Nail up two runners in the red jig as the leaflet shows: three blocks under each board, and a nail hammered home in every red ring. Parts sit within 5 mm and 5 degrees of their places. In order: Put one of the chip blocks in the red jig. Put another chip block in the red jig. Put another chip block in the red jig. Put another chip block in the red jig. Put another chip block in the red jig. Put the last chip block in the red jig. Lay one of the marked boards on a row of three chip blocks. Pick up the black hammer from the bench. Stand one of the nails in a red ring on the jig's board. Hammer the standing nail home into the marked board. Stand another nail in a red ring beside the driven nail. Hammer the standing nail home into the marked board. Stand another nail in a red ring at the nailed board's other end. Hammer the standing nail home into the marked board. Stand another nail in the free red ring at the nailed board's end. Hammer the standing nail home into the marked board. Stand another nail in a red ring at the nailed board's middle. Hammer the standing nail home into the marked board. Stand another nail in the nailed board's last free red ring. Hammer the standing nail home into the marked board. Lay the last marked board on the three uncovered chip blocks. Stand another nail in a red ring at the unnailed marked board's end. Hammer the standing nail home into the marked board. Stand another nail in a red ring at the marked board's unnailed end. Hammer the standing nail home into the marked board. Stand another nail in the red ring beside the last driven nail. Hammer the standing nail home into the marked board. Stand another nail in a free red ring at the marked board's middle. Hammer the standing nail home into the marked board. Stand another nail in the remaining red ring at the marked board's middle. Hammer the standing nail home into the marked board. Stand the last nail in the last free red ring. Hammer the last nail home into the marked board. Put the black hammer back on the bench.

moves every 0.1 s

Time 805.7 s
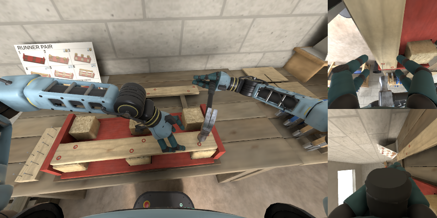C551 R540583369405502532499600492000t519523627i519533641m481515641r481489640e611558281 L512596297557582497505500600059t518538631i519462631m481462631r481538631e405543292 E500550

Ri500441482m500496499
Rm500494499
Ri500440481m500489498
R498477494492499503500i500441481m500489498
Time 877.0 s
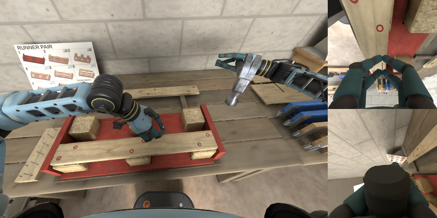C551 R562563374411500546485595472000t519520629i519529641m481511640r481489639e618548273 L497593302548587506489499599000t519507631i519493631m481492631r481508631e396556285 E500550

Ri500441479 L567499502
Ri500440477 L567500502
Ri500442479m500492499 L565501502
Ri500440477 L562502503
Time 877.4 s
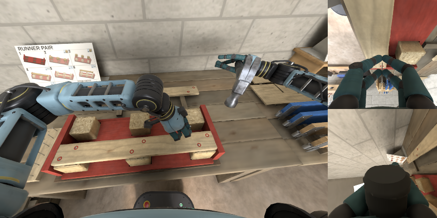C551 R562564374411500546485595472000t519520629i519529641m481511640r481489639e618548273 L521595304548587506489499599000t519507631i519493631m481492631r481508631e418556299 E500550

Ri500442479 L554506502
Ri500440477 L541513501
Ri500442479m500489498 L526514500
Ri500440477 L512510499
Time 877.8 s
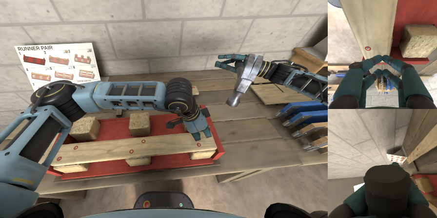C551 R562564374411500546485595472000t519520629i519529641m481513640r481489639e617548273 L536598306549587506489499599000t519507631i519493631m481492631r481508631e433557302 E500550

Ri500441479
Ri500440477
Ri500442479m500488497
Ri500440477m500488497
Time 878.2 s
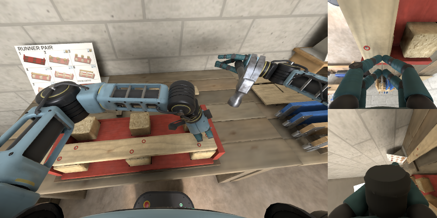C551 R562564374411500546485595472000t519520629i519529641m481512640r481489639e617548273 L538599306549587507488499599000t519507631i519493631m481492631r481508631e434558302 E500550

Ri500442479
Ri500440477
Ri500441479
Ri500440477m500493498 L498499499
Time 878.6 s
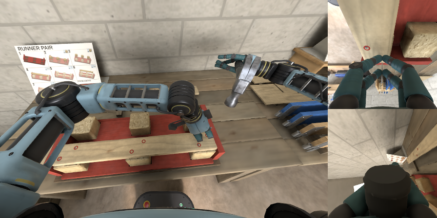C551 R562564374411500546485595472000t519520629i519529641m481509639r481489639e617548273 L538599306549587507488499599000t519507631i519493631m481492631r481508631e434558302 E500550

Ri500442479
Ri500440477
Ri500441479
Ri500440477
Ri500442479m500494499
Ri500440477
Ri500441479
Ri500440477
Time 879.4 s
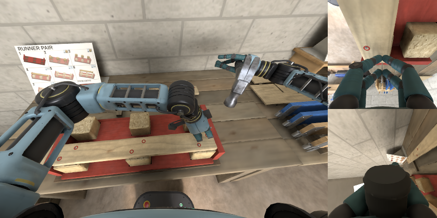C551 R562564374411500546485595472000t519520629i519529641m481511640r481489639e617548273 L537599306549587507488499599000t519507631i519493631m481492631r481508631e434558302 E500550

Ri500442479
Ri500440477
Ri500441479 L499501498501500500500
Ri500440477m500490498 L500504498
Ri500442479 L501506499
Ri500440477 L501507500501500500500
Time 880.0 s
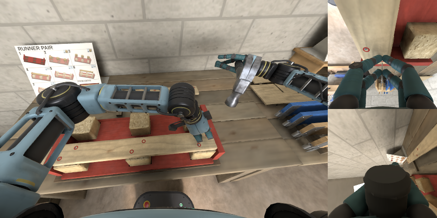C551 R562564374411500546485595472000t519520629i519529641m481512640r481489639e617548273 L538601306549587508488498599000t519507631i519493631m481492631r481508631e434558302 E500550

Ri500441479m500490498 L500507499
Ri500440477m500491498 L499507499
Ri500442479 L499504498
Ri500440477 L499502499
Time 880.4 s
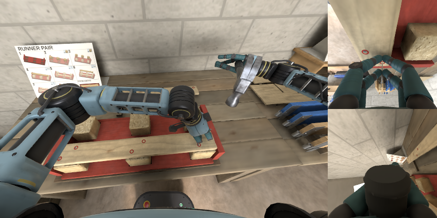C551 R562564374411500546485595472000t519520629i519529641m481513640r481489639e617548273 L538603306549587508488497599000t519507631i519493630m481492631r481508631e434559302 E500550

Ri500441479 L499502499501500500500
Ri500440477
Ri500442479
Ri500440477
Ri500441479m500489498
Ri500440477
Ri500442479
Ri500440477m500488497
R499503499497500500500i500441479
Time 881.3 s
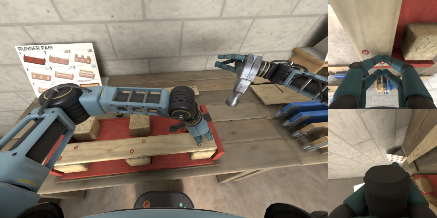C551 R562564374411500546485595472000t519520629i519529641m481513640r481489639e617548273 L538603306549587509488497599000t519507631i519493630m481492631r481508631e435559302 E500550

R497553501511501492500i500440477m500488497
R495615503529502482500i500442479m500487496
R497589501521502486500i500440477e486539519
R501496498495501501500i500441479e502497499 L499501500
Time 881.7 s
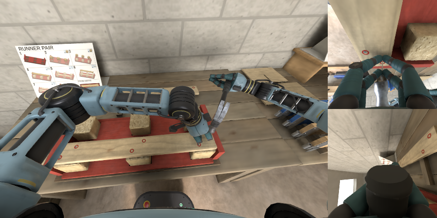C551 R561590375412500547498600496000t519520629i519529641m481504638r481489639e613560278 L538603306549587509488497599000t518507631i519493630m481492631r481507631e435559302 E500550

R503423495476500512500i500440477m500496499r500502500e513465486 Le499501500
R502414494473499513500i500441479m500498499r500502500e511464487
R501443496479499510500i500440477m500494499e504476495
R500473498i500442479e501490500
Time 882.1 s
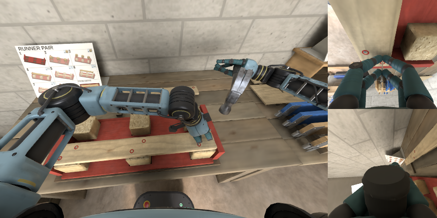C551 R562567374412501547486595473000t519520629i519529641m481507638r481490640e617549274 L538603306549587509488497599000t518507631i519494630m481492631r481507631e435559303 E500550

R500490499i500440477r500499500e499495502
Ri500442479e500500502
Ri500440477e499499502
R499498499496500501500i500442479
